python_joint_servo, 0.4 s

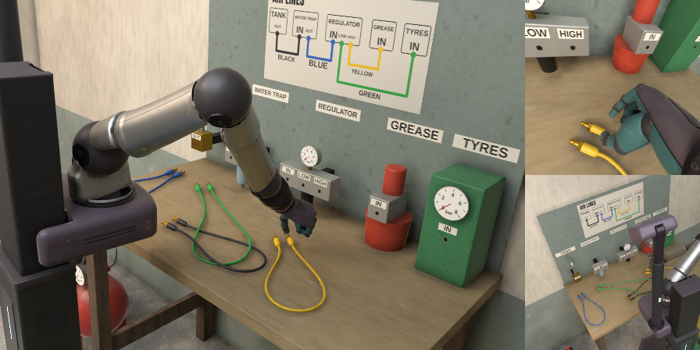R joints 72 62 52 117 29 -21 -47, 520 -136 58, 20 37 -91, 88 -48 0, 15, tips 15 25 124, 15 68 125, 6 43 74, -10 40 66, -21 39 59. Torso joints 706. Base. Camera -359 -1001 684, 61 70 -36, 77 -64 6
arm.servo_j([1.263, 1.089, 0.907, 2.048, 0.503, -0.358, -0.820])
arm.gripper.move(0.015)
arm.move_thumb(0.015, 0.025, 0.124)
arm.move_index(0.015, 0.068, 0.125)
arm.move_middle(0.006, 0.043, 0.074)
arm.move_ring(-0.010, 0.040, 0.066)
arm.move_little(-0.021, 0.039, 0.059)
torso.move(0.706)
base.move(0.000, 0.000, 0.000)

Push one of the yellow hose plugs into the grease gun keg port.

arm.servo_j([1.235, 1.154, 0.903, 2.037, 0.473, -0.419, -0.810])
arm.gripper.move(0.016)
arm.move_thumb(0.015, 0.026, 0.124)
arm.move_ring(-0.010, 0.040, 0.067)
arm.move_little(-0.020, 0.039, 0.059)
